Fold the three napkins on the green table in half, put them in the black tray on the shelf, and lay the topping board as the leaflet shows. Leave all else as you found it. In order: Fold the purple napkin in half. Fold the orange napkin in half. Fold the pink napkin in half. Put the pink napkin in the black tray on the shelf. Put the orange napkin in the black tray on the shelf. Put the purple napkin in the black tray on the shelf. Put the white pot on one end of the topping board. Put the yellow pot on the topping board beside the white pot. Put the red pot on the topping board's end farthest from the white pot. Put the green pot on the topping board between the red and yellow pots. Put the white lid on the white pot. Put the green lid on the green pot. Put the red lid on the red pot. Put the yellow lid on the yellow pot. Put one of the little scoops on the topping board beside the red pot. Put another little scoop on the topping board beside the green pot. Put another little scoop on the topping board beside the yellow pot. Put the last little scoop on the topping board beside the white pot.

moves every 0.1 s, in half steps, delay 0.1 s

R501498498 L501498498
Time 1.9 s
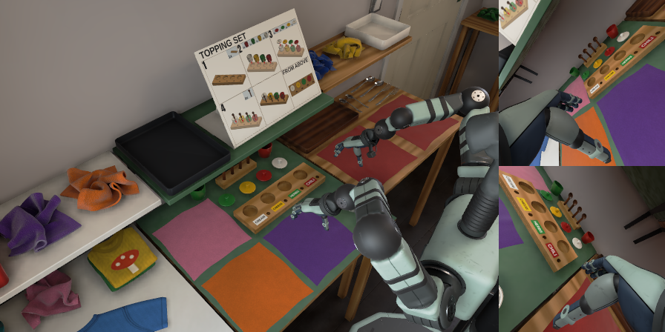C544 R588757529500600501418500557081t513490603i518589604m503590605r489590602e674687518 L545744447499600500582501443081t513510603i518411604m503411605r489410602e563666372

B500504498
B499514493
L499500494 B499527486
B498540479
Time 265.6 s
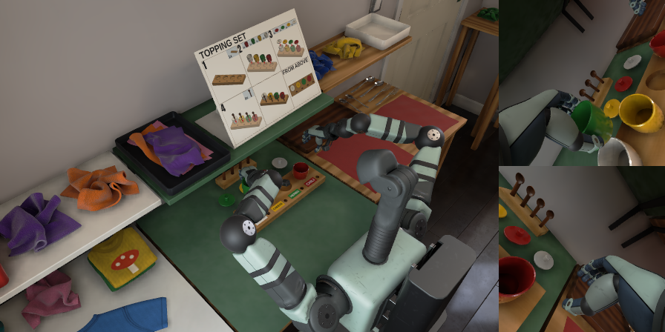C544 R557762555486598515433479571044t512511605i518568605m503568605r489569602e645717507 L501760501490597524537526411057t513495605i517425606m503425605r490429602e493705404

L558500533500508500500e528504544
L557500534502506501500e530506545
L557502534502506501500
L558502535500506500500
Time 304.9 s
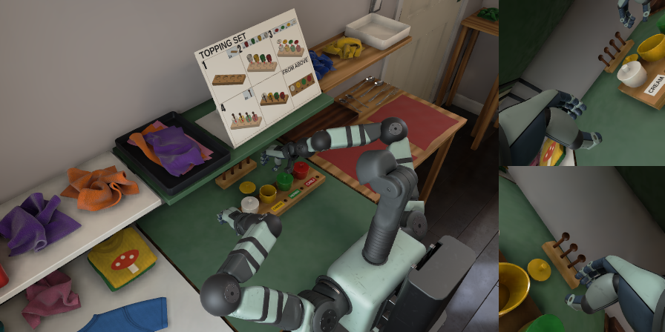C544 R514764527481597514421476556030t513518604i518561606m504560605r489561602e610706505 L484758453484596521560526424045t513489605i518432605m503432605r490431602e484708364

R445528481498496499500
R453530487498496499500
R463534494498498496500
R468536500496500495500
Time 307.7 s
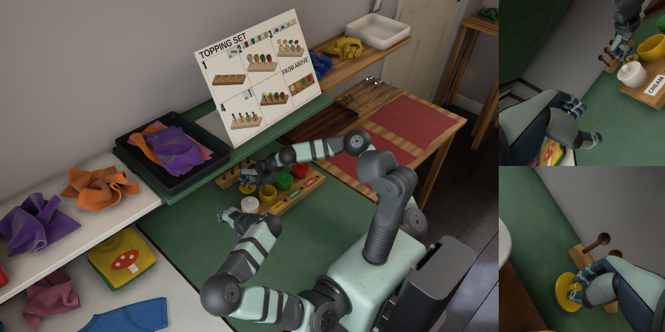C544 R494785524491599506416490554011t513526605i518550606m504549606r489549602e585716503 L484758453484596521560526424045t513489605i518432605m503432605r490431602e484708364

Rt501515495i499490497m500497498
Rt501516494i499489496m500496498
Rt501514495m500495498
Rt501510497i499492497m500496499r500499500
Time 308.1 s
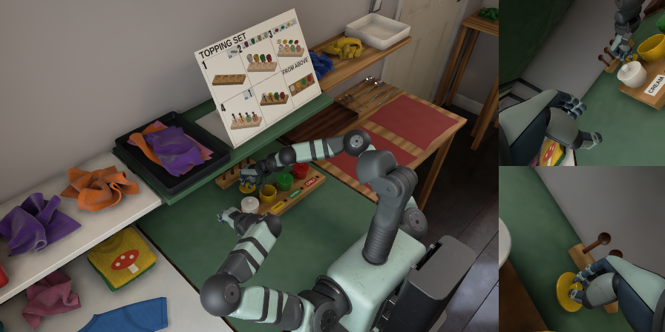C544 R494786524491599506416490554009t513528604i518548606m504549605r489544602e585716503 L484758453484596521560526424045t513489605i518432605m503432605r490431602e484708364

hold
hold
R504488498501500503500
R505478496504500505500
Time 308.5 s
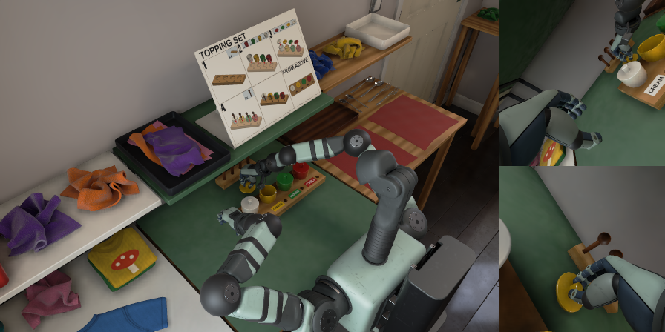C544 R494785524491599506416489554009t513527604i517548605m503549605r489543602e585716503 L484758453484596521560526424045t513489605i518432605m503432605r490431602e484708364

R506470495505500506500
R507468493505500506500
R510466492503500507500t501513496i500491497
R511462491504500508500e522488503
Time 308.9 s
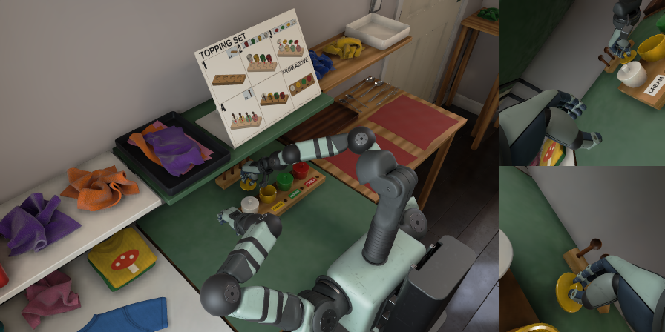C544 R495780523487599509417484553009t513527604i517548605m503549605r489543602e588713502 L484758453484596521560526424045t513489605i518432605m503432605r490431602e484708364

R515460489504500508500m500496498
R516456487504500508500
R517460485505500506500
R520468482504500505500
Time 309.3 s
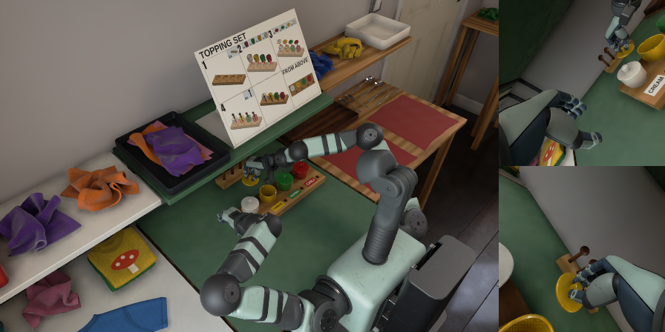C544 R498771521481597512418478553009t512527604i518548606m503549605r489543602e593709502 L484758453484596521560526424045t513489605i518432605m503432605r490431602e484708364

R523476477499500502500
R528480473497500498500
R533482467497500493500
R538486463496500492500
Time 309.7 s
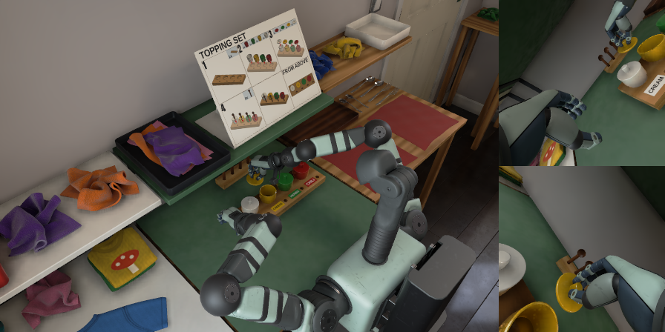C544 R503766516481597512418478553009t512527604i518548606m503549605r489543602e598705501 L484758453484597521560526424045t513489605i518432605m503432605r490431602e484708364

R535490463496500492500
R532494468496500492500
R525498474496500492500
R522502479495500494500
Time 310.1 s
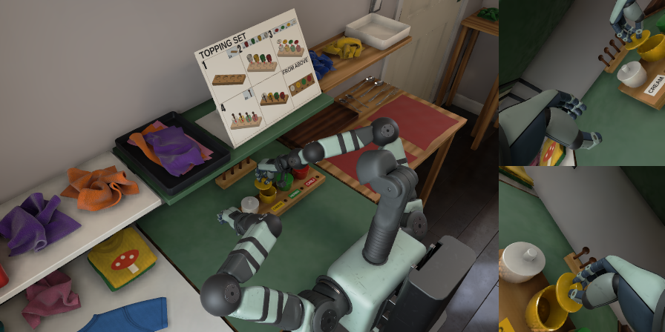C544 R510765509487599509417484554009t512527604i518548605m503549605r489543602e602701498 L484758453484596521560526424045t513489605i518432605m503432605r490431602e484708364

R519506484495500494500
R516510487495500494500
R510508492t502514495i499490496
Rt502516495i499489496m501495498
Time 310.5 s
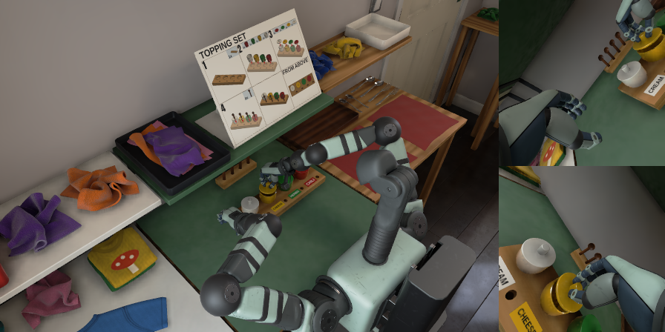C544 R514767505491599506417490554009t512527604i518548605m503549605r489543602e604700498 L484758453484596521560526424045t513489605i518432605m503432605r490431602e484708364

hold
R501498498
hold
hold
hold
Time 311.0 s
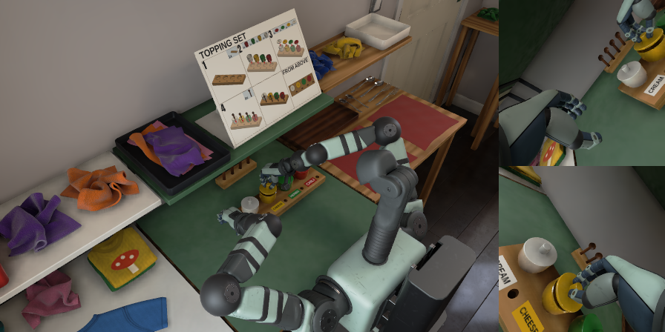C544 R514767505491599505417490554008t513527604i517548606m504549605r489543602e604700498 L484758453484596521560526424045t513489605i518432605m503432605r490431602e484708364

R501498498
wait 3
R503502499
R502506501
R502508501
R503508499
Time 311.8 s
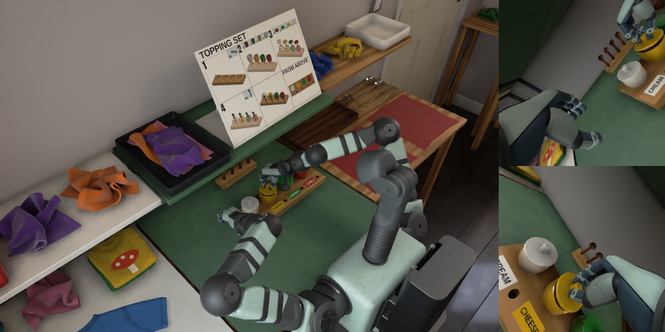C544 R514768505491599505416490554008t513527604i517548606m504549605r489543602e603701498 L484758453484596521560526424045t513489605i518432605m503432605r490431602e484708364

R503508499
R503508499
R503510499e496510509
R503510499t502514495i500490496
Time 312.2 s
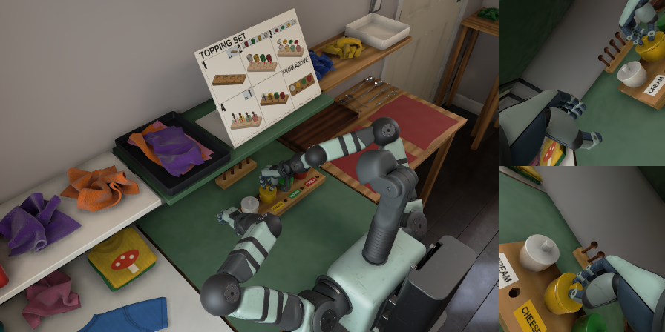C544 R514770505491599506417490554008t513527604i517548606m504549605r489543602e603701499 L484758453484596521560526424045t513489605i518432605m503432605r490431602e484708364

hold
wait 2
R501500498t501508498i499495498m500497499
Rt500500501i499500500m500500501
R501498498t500499500i500501500m500501500r500501500
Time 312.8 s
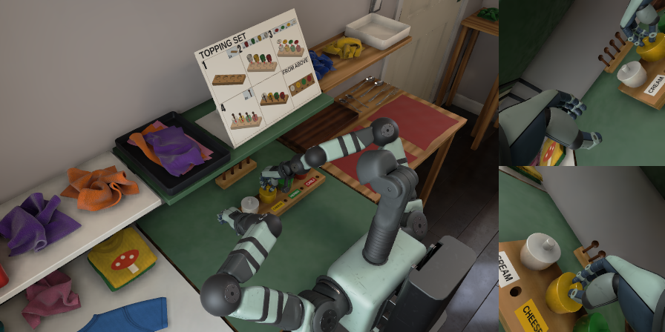C544 R514771505491599506417490554008t513527604i518548605m504549605r489543602e603702500 L484758453484596521560526424045t513489605i518432605m503432605r490431602e484708364

hold
Rt500500499i500501499m500501499r500502500
Rt500499500i500501500m500502500r500502500
Rt500495500i500505500m500506500r500506500
Rt500491500i500510500m500509500r500512500
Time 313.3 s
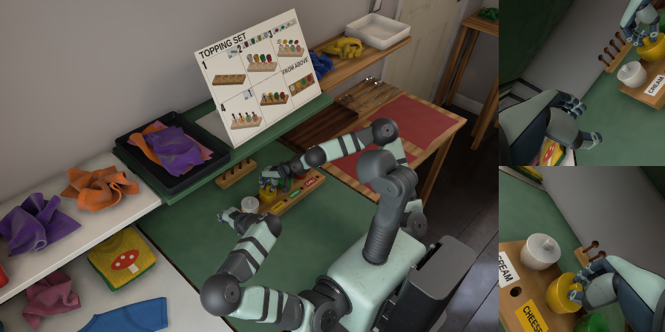C544 R514770505491599505417490554013t513525604i518550605m504551605r489545602e603702499 L484758453484596521560526424045t513489605i518432605m503432605r490431602e484708364

Rt500490500r500509500
R503488499502500501500t500496500i500502500m500501500r500507500
R502468501504500505500t500495500i500502500m500501500r500506500
R503458502504502508500i500503500m500503500r500507500
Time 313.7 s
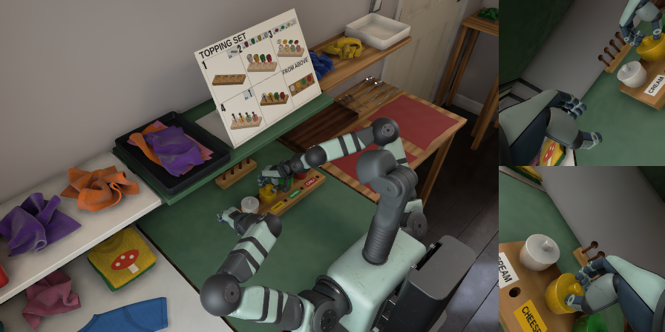C544 R514769505491599506417489554028t513517604i518558605m504558605r489556602e603702499 L484758453484597521560526424045t513489605i518432605m503432605r490431602e484708364

R502464504506502509500t500499500
R501478513506504509500i499503500m500503500r500504500
R500490529508504510500i499502500m500502500
R499498548509506511500t500499500i500503500m500503500r500503500
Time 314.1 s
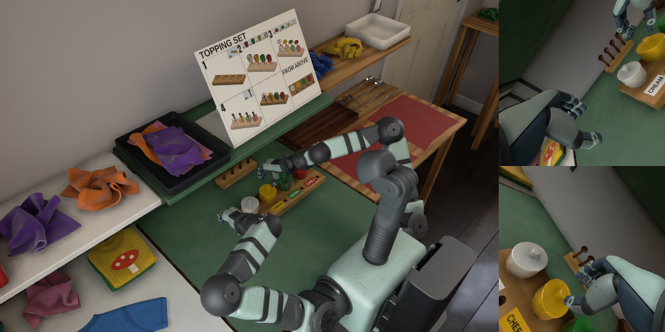C544 R513762508484598511419481555034t513516604i518562605m504562605r489562602e606700498 L484758453484596521560526424045t513489605i518432605m503432605r490431602e484708364

R501502566508506513500
R503502577508506513500t500497500i500503500m500503500r500503500
R501502579509508511500
R501504576509508508500
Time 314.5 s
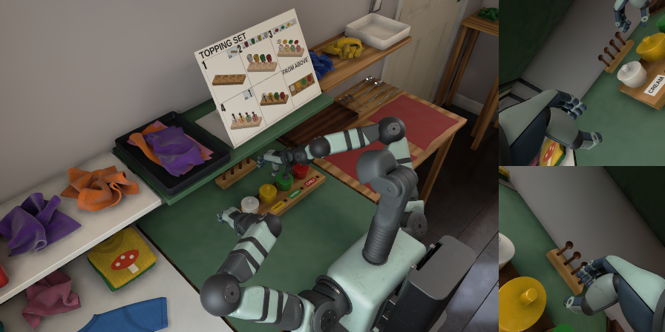C544 R513763522476596517423471557038t512514604i518565605m504565605r489565602e609703502 L484758453484596521560526424045t513489605i518432605m503432605r490431602e484708364

R503512573505508506500
R504520568504506505500i500501500m500501500e503534527
R507528568504506505500
R503530563504506505500t500499500r500501500
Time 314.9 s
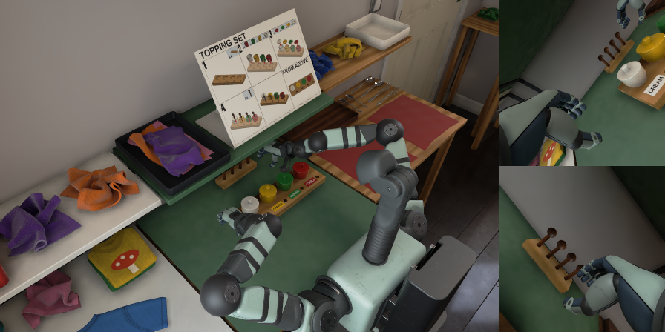C544 R512766538473594522428465560041t512513604i517566605m504566605r489566602e610709507 L484758453484596521560526424045t513489605i518432605m503432605r490431602e484708364

R495528557502506504500
R485522550502504501500
R475516546500504500500
R469510542498504499500
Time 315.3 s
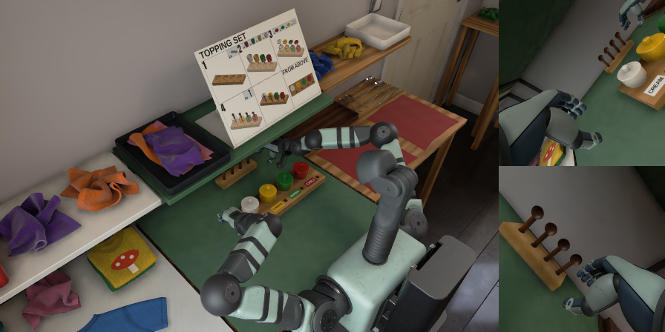C544 R510772551473593525431463562042t512512604i517566605m504566605r489567602e608714511 L485758453484596521560526424045t513489605i518432605m503432605r490431602e484708364

R467508541498502496500
R471506536498500496500
R478506528497500498500
R486506517497502498500
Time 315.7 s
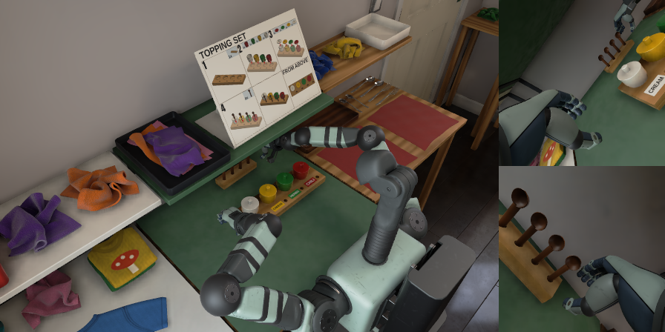C544 R503774559475594523430466563042t512512604i517566605m504566605r489567602e598718510 L484758453484596521560526424045t513489605i518432605m503432605r490431602e484708364

R489504502
R487502491498500499500
R483502483
R479502478
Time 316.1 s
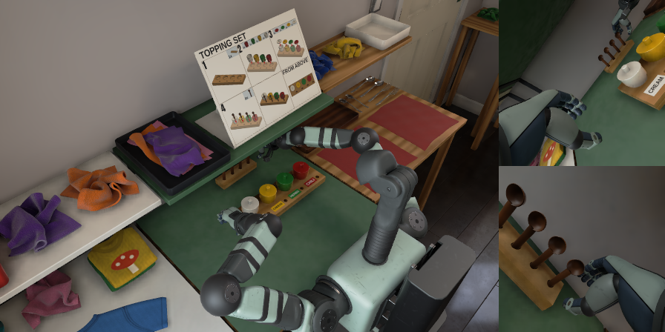C544 R500775559477595521430468564042t512512604i517566605m504566605r489567602e594720510 L485758453484596521560526424045t513489605i518432605m503432605r490431602e484708364

R472502473
R477500477501500498500
hold
hold
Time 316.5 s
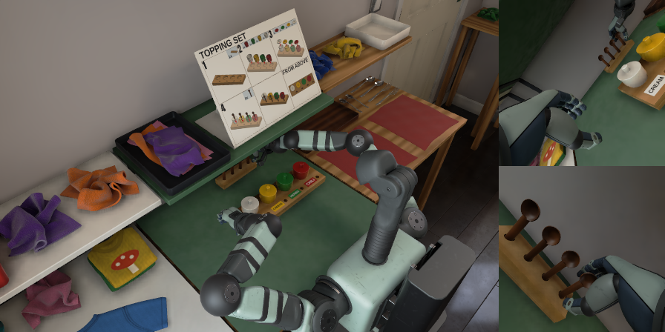C544 R495775555478595521430469564042t512512604i517566605m504566605r489567602e589720507 L484758453484596521560526424045t513489605i518432605m503432605r490431602e484708364

R503498499
hold
R501500498t500504500i500497500m500497500r500496500
R500502500i500498500m500499500
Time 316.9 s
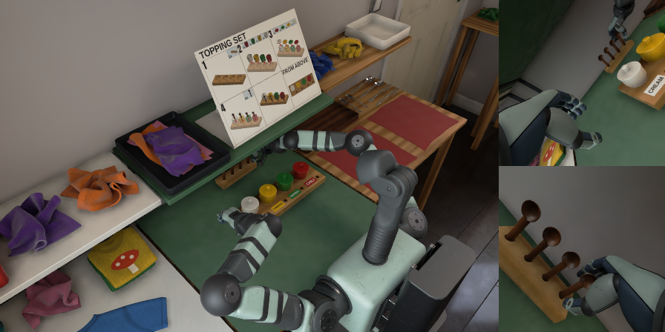C544 R495775555478595522430469564042t512512604i517566605m504566605r489567602e588720507 L484758453484596521560526424045t513489605i518432605m503432605r490431602e484708364

R500504500t501509499i500495499m500498499r500494500
R500506500t500502500i500498500m500498500r500498500
Rt500503500i500495500m500495500r500496500
R503502499t500502501
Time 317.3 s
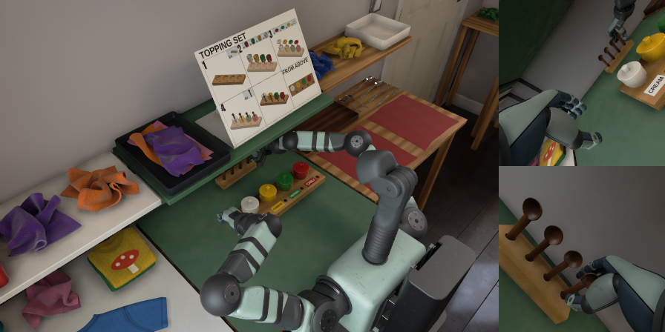C544 R495777555478595522430469564032t513518604i517562605m504564605r489562602e588720507 L484758453484596521560526424045t513489605i518432605m503432605r490431602e484708364

Rt500499500i500499500m500498500
Rt500506499i500497500m500499500
Rt500501500i500499500
Rt500504500i500496500m500496500r500496500
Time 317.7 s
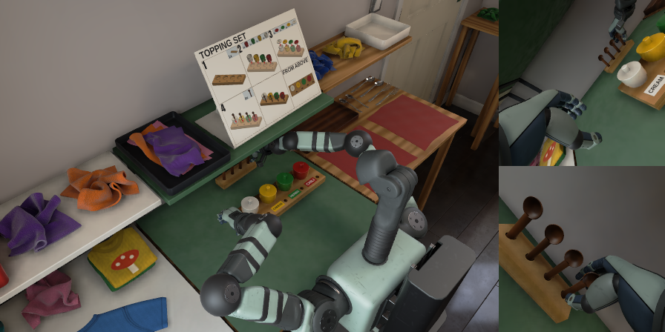C544 R495777555478595522430469564026t513521604i517559605m504560605r489559602e588721507 L484758453484596521560526424045t513489605i518432605m503432605r490431602e484708364

Ri500496500m500496500r500495500
Rt500504500i500496500m500495500r500494500
Rt500504500i500495500m500495500r500494500
Ri500495500m500496500r500494500
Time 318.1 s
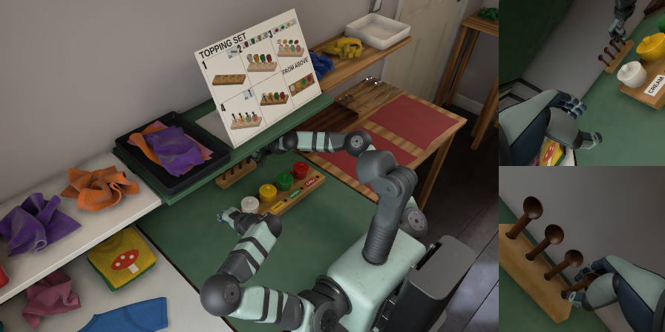C544 R495777555478595522430469564018t513524604i517554605m504556605r489554602e588721507 L484758453484596521560526424045t513489605i518432605m503432605r490431602e484708364

Rt500503500i500495500m500495500r500494500
Rt499503500i500495500m500495500r500494500
Rt499504500i500495500m500495500r500494500
Rt500504500i500495500m500495500r500495500
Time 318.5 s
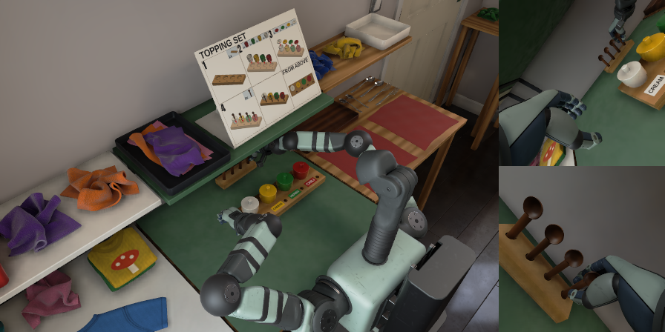C544 R495777555478595522430469564010t513527604i517549606m504550605r489546603e588721507 L484758453484596521560526424045t513489605i518432605m503432605r490431602e484708364

Rt500499500i500500499m500495500
Rt501503499i500497499m500500499
Rt501510497i500495498m500499499
Rt501515496i500492498
